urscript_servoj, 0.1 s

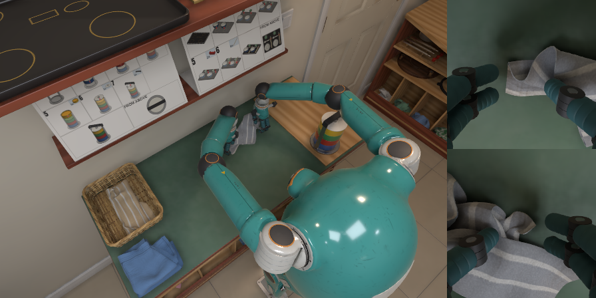R joints 85 37 -81 58 90 -75 -138, 587 -162 33, 1 0 -100, -100 5 -1, 40, tips 0 -29 146, 12 28 147, -12 28 147. L joints 90 22 -83 55 -90 75 -10, 562 27 34, 1 -2 -100, 49 -87 3, 40, tips 0 29 145, 12 -28 147, -12 -28 146. Torso joints 478. Base. Camera -76 447 1148, 48 -29 -83, -55 -83 -3
servoj([1.4876, 0.6416, -1.4205, 1.0189, 1.5692, -1.3115, -2.4132]) # right
rq_move(175) # right
set_thumb([0.000, -0.029, 0.146]) # right
set_index([0.012, 0.028, 0.147]) # right
set_middle([-0.012, 0.028, 0.147]) # right
servoj([1.5647, 0.3887, -1.4508, 0.9517, -1.5674, 1.3073, -0.1795]) # left
rq_move(175) # left
set_thumb([0.000, 0.029, 0.145]) # left
set_index([0.012, -0.028, 0.147]) # left
set_middle([-0.012, -0.028, 0.146]) # left
set_torso([0.478])
set_base([0.000, 0.000, 0.0000])

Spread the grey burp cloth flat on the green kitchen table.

servoj([1.4753, 0.6257, -1.4212, 0.9931, 1.5622, -1.2996, -2.4242]) # right
set_middle([-0.012, 0.027, 0.147]) # right
servoj([1.5520, 0.3727, -1.4567, 0.9280, -1.5743, 1.2917, -0.1868]) # left
set_thumb([0.000, 0.029, 0.146]) # left
set_index([0.012, -0.027, 0.147]) # left
set_middle([-0.012, -0.027, 0.147]) # left
